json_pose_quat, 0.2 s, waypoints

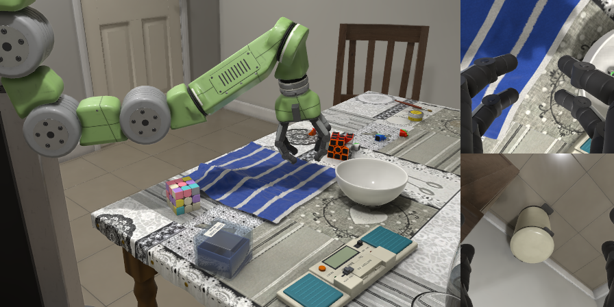R 634 2 135, 0 0 -100, 0 100 0, 126, tips 18 -74 147, 18 74 147, -18 74 147, -18 -74 147. L -2 742 100, -10 21 -97, 21 96 19, 36, tips 18 26 147, 18 -26 147, -18 -26 147, -18 26 146. Camera 925 560 517, -91 2 -41, 3 100 -1
{"right": {"position": [0.634, 0.002, 0.135], "rotation": [0.001, 0.000, -1.000, 0.001], "gripper": 0.126, "thumb": [0.018, -0.074, 0.147], "index": [0.018, 0.074, 0.147], "middle": [-0.018, 0.074, 0.147], "ring": [-0.018, -0.074, 0.147]}, "left": {"position": [-0.002, 0.742, 0.100], "rotation": [0.062, -0.101, -0.988, -0.101], "gripper": 0.036, "thumb": [0.018, 0.026, 0.147], "index": [0.018, -0.026, 0.147], "middle": [-0.018, -0.026, 0.147], "ring": [-0.018, 0.026, 0.146]}}

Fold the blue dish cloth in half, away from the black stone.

{"right": {"rotation": [0.000, 0.000, -1.000, 0.000]}, "left": {"position": [-0.019, 0.692, 0.091], "rotation": [0.087, -0.109, -0.987, -0.082]}}
